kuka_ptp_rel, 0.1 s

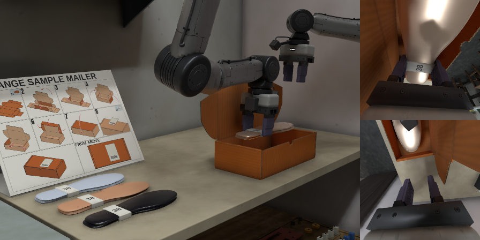R joints 8 44 -42 129 43 -95 -48, 295 -204 1034, -4 11 -99, 97 25 -1, 35. L joints 14 15 -75 103 18 -97 0, 222 5 907, -3 9 -100, -97 -25 0, 54. Torso joints 596. Base. Camera -760 857 1193, 84 -51 -20, -52 -85 -1

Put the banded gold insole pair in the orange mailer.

L: PTP_REL {A1 0.06, A2 -0.18, A3 0.01, A4 -0.16, A5 0.02, A6 -0.02, A7 -0.02}
L: GRIP(40.0)
